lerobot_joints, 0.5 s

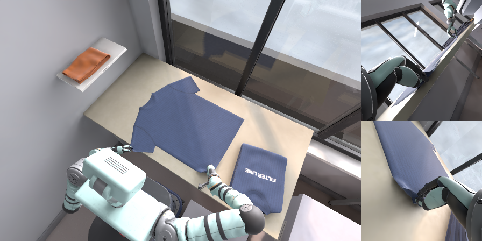R joints -60 141 29 127 -2 -28 129, 400 -262 25, 4 2 -100, 88 46 4, 0, tips 16 37 102, 18 49 105, 8 47 105. L joints -33 13 18 127 124 -67 -67, 276 251 10, 52 -48 -71, -52 47 -71, 0, tips 11 -46 99, 17 -34 100, 0 -46 105. Torso joints 211. Base. Camera 140 -255 1151, 38 25 -89, 50 -87 -3
{"right_j1.pos": -60.1, "right_j2.pos": 140.7, "right_j3.pos": 28.9, "right_j4.pos": 127.2, "right_j5.pos": -2.3, "right_j6.pos": -28.3, "right_j7.pos": 128.7, "right_grip.pos": 0, "right_thumb_x.pos": 15.7, "right_thumb_y.pos": 36.9, "right_thumb_z.pos": 101.7, "right_index_x.pos": 18.5, "right_index_y.pos": 48.8, "right_index_z.pos": 105.1, "right_middle_x.pos": 7.7, "right_middle_y.pos": 46.8, "right_middle_z.pos": 105.0, "left_j1.pos": -33.0, "left_j2.pos": 12.8, "left_j3.pos": 17.9, "left_j4.pos": 126.9, "left_j5.pos": 124.4, "left_j6.pos": -67.2, "left_j7.pos": -66.8, "left_grip.pos": 0, "left_thumb_x.pos": 10.7, "left_thumb_y.pos": -46.3, "left_thumb_z.pos": 98.8, "left_index_x.pos": 16.8, "left_index_y.pos": -33.6, "left_index_z.pos": 100.0, "left_middle_x.pos": 0.3, "left_middle_y.pos": -46.3, "left_middle_z.pos": 104.9, "t1.pos": 210.6, "forward.pos": 0.0, "left.pos": 0.0, "turn_left.pos": 0.0}

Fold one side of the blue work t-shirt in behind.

{"right_j1.pos": -60.3, "right_j2.pos": 140.3, "right_j3.pos": 28.6, "right_j4.pos": 131.6, "right_j5.pos": -0.4, "right_j6.pos": -33.3, "right_j7.pos": 128.7, "right_grip.pos": 0, "right_thumb_x.pos": 18.4, "right_thumb_y.pos": 66.7, "right_thumb_z.pos": 82.5, "right_index_x.pos": 16.3, "right_index_y.pos": 24.2, "right_index_z.pos": 91.7, "right_middle_x.pos": 4.5, "right_middle_y.pos": 33.6, "right_middle_z.pos": 97.9, "left_j1.pos": -36.5, "left_j2.pos": 13.0, "left_j3.pos": 19.7, "left_j4.pos": 127.3, "left_j5.pos": 129.0, "left_j6.pos": -69.3, "left_j7.pos": -68.9, "left_grip.pos": 0, "left_thumb_x.pos": 17.9, "left_thumb_y.pos": -68.2, "left_thumb_z.pos": 82.4, "left_index_x.pos": 15.6, "left_index_y.pos": -22.0, "left_index_z.pos": 91.4, "left_middle_x.pos": 3.7, "left_middle_y.pos": -34.0, "left_middle_z.pos": 98.2, "t1.pos": 210.6, "forward.pos": 0.1, "left.pos": -0.2, "turn_left.pos": 0.0}
